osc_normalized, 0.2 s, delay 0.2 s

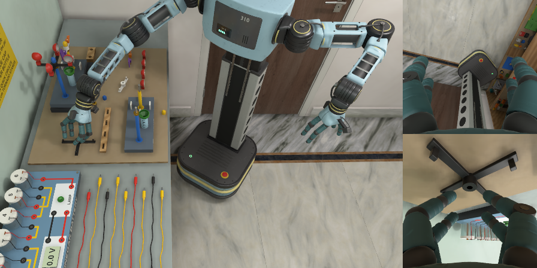R 714 -342 58, 57 -1 -82, 2 100 -1, 36, tips 19 -26 131, 19 26 131, -19 26 131, -19 -26 131. L 251 470 194, 0 0 -100, 77 -64 0, 112, tips 19 66 131, 19 -66 131, -19 -66 131, -19 66 131. Base. Camera 1180 408 1139, -56 -26 -79, -51 85 8

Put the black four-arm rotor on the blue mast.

[-0.001, 0.006, -0.002, 0.019, -0.004, -0.001, 0.36, 0.000, 0.000, 0.000, 0.000, 0.000, 0.000, 0.000, 0.000, 0.000, 0.000, 0.000, 0.000, 0.000, 0.000, 0.000, 0.000, 0.000, 0.000, -1.00, 0.000, 0.000, 0.000, 0.000, 0.000, 0.000, 0.000, 0.000, 0.000, 0.000, 0.000, 0.000, 0.000, 0.000, 0.000]
